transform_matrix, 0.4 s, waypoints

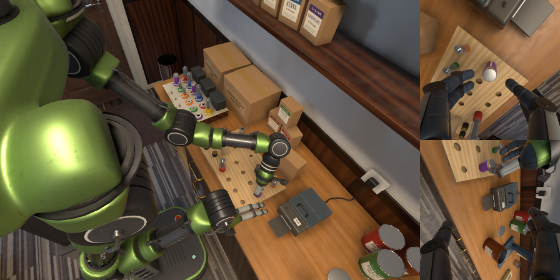R 362 -250 206, 68 -7 -73, 73 -8 68, 126, tips 0 -75 146, 12 74 147, -12 74 147. L 514 -143 115, 6 3 -100, -84 -53 -6, 54, tips 0 36 145, 12 -35 146, -12 -35 147. Base. Camera 160 -416 996, 25 53 -81, 90 -44 -2
right matrix: 0.103 0.730 0.675 0.362 0.995 -0.077 -0.068 -0.250 0.002 0.679 -0.734 0.206; gripper: 0.126; thumb: 0.000 -0.075 0.146; index: 0.012 0.074 0.147; middle: -0.012 0.074 0.147
left matrix: 0.533 -0.844 0.056 0.514 -0.846 -0.532 0.029 -0.143 0.005 -0.063 -0.998 0.115; gripper: 0.054; thumb: 0.000 0.036 0.145; index: 0.012 -0.035 0.146; middle: -0.012 -0.035 0.147
base: 0.000 0.000 0.000

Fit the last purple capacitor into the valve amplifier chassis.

right matrix: 0.102 0.730 0.675 0.362 0.995 -0.076 -0.069 -0.249 0.001 0.679 -0.734 0.206
left matrix: 0.533 -0.844 0.056 0.514 -0.846 -0.532 0.028 -0.143 0.006 -0.062 -0.998 0.106; index: 0.012 -0.036 0.146
